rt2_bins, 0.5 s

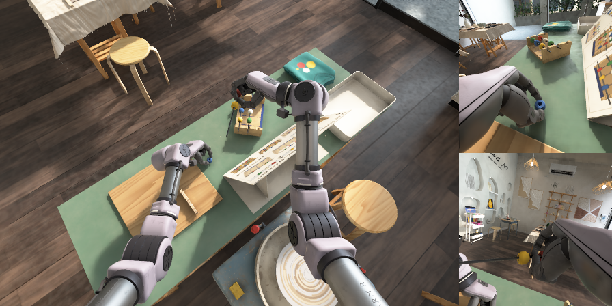R 656 -18 323, 5 66 -75, 69 52 50, 0, tips 15 38 108, 21 50 110, 5 44 70, -11 40 61, -27 39 55. L 595 88 15, -11 -45 -89, -97 25 0, 8, tips 14 -27 124, 21 -57 125, 5 -43 72, -11 -40 64, -27 -38 58. Base. Head 0 65. Camera 221 0 857, 43 0 -90, 0 -100 0

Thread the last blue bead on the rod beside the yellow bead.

0 128 128 128 128 128 128 255 128 128 128 128 128 128 128 128 128 128 128 128 128 128 128 128 128 133 128 128 128 255 128 126 128 128 128 128 128 128 124 128 128 125 128 128 126 128 128 128 128 128
